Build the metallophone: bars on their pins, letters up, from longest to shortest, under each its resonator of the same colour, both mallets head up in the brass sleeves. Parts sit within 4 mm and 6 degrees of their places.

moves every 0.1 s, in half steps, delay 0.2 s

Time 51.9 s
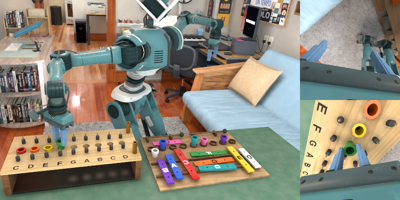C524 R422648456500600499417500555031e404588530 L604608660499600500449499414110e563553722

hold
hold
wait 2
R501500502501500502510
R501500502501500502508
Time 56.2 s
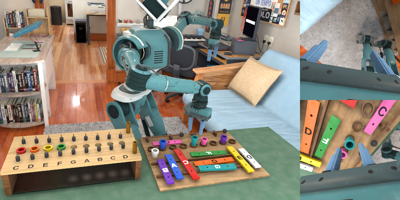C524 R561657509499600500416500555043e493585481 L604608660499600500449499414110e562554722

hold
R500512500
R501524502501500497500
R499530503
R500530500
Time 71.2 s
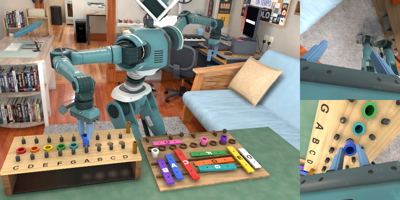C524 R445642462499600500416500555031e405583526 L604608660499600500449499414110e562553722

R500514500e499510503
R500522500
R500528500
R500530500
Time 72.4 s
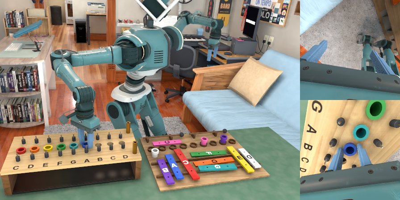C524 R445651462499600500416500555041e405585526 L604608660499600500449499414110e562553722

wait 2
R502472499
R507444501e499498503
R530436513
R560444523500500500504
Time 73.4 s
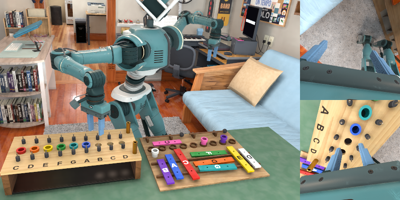C524 R460636467499600499416500555043e408584520 L604608660499600500449499414110e562553722

R601490538
R600492536e547498437
R602498535e556500433
R602504535
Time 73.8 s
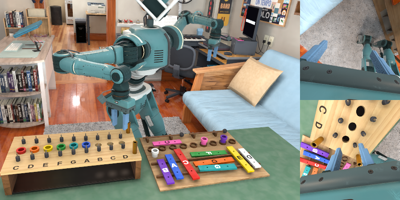C524 R482634476499600499416500555043e416582507 L604608660499600500449499414110e562553722

R600512536
R598518537
R598520537
R599522534
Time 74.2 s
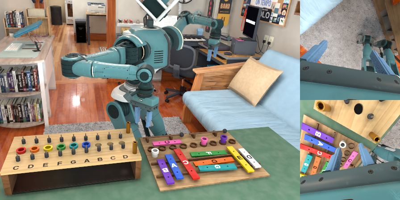C524 R504636484499600500416499555043e432581492 L604608660499600500449499414110e562553722

R599522534
R598522537
R598522537e609498469
R599520534e611496479
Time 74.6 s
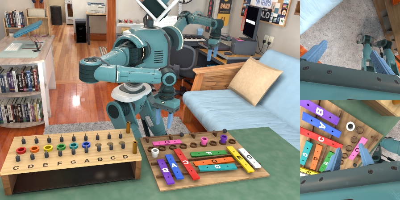C524 R527641492499600500416499555043e455581482 L604608660499600500449499414110e562553722

R599520534
R597522535
R599522534
R600520536
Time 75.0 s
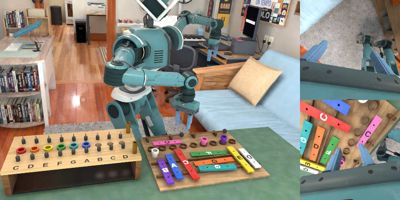C524 R549646500499600500416499555043e480582479 L604608660499600500449499414110e562553722

R598520537
R597522535
R599522534
R597522535e593510545
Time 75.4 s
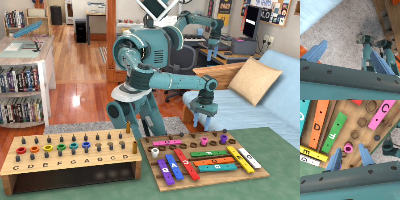C524 R571651509499600500416499555043e504585484 L604608660499600500449499414110e562553722

R592520533e584510549
R581518527e570512548
R558520519
R535522511
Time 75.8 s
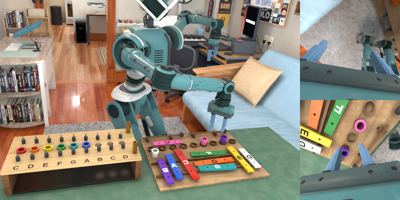C524 R592656517499600500417499555043e523588495 L604608660499600500449499414110e562553722

R516514502
hold
R500500500
hold
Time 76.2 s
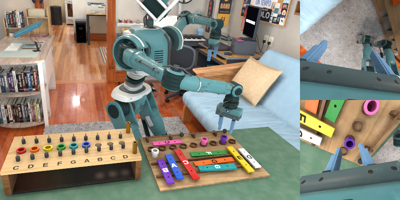C524 R598659519499600500417500555043e527590499 L604608660499600500449499414110e562553722

R500502500
R500510500
R501522502499498498500
R501532502
R500534500500500500500
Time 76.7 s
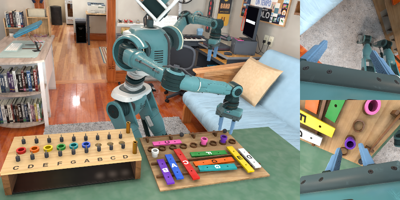C524 R598661519500600500416500555043e527591499 L604608660499600500449499414110e562553722

R500528500
R500522500
R500512500
hold
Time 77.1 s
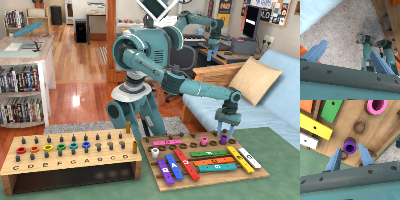C524 R598668519500600500416500554043e528594500 L604608660499600500449499414110e562553722

hold
R499500498500500500481
hold
hold
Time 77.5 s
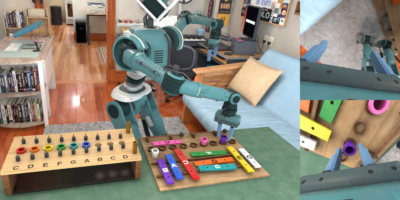C524 R598669519500600500416500554042e528594500 L604608660499600500449499414110e562553722

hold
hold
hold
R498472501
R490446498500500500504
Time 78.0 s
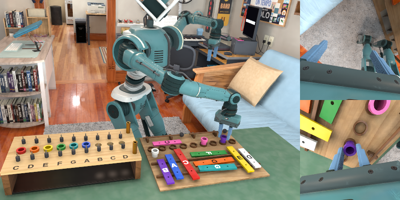C524 R598669519500600500416500554031e528594500 L604608660499600500449499414110e562553722

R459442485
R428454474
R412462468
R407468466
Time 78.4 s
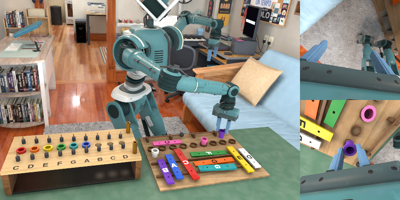C524 R590657516501600499416501554032e519588492 L604608660499600500449499414110e562553722

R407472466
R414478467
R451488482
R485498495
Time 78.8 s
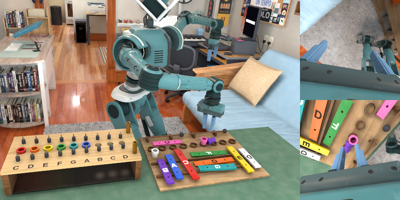C524 R570651508501600500416501554025e499584483 L604608660499600499449499414110e562553722

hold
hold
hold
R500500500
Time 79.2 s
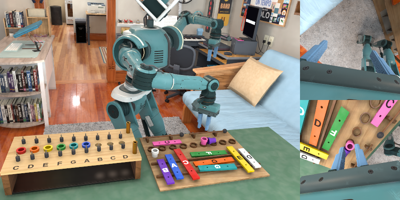C524 R568651508501600500416501554025e498584482 L604608660499600500449499414110e562553722

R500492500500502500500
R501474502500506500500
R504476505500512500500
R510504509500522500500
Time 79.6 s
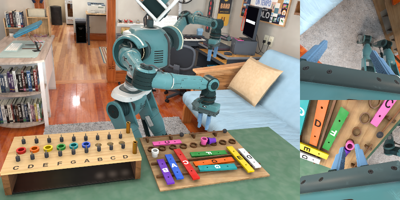C524 R568648508500600500417501556025e498583482 L604608660499600500449499414110e562553722

R516530513500528500518
R517540515500530500500
R514540512500530500500
R511536511500528500500
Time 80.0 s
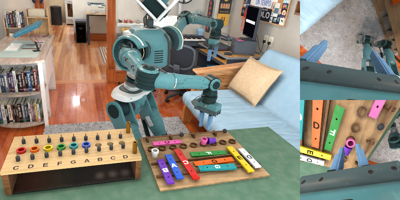C524 R571652510500600500430500571038e501585483 L604608660499600500449499414110e562553722

R508530509500524500500
R506524504500518500500
R503516501502512499500
hold
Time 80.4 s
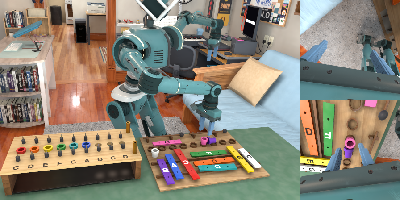C524 R573659512500600500444500583043e504589485 L604608660499600500449499414110e562553722

R500500500
hold
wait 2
R501512502
R501524502498500501500
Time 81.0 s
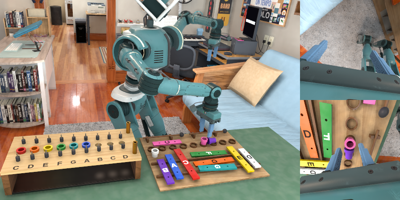C524 R573660512500600500446500584043e504589485 L604608660499600500449499414110e562553722

R500532500
R500532500
R500528500
R500522500
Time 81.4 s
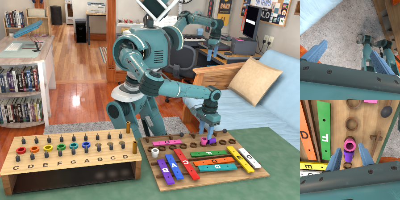C524 R573665513500600500446500584043e505592486 L604608660499600500449499414110e562553722

R500512500
hold
hold
R500500500500500500481
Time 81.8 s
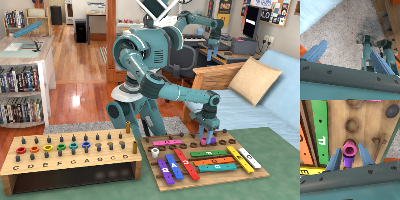C524 R573669513500600500446500584043e506594486 L604608660499600500449499414110e562553722

hold
hold
hold
hold
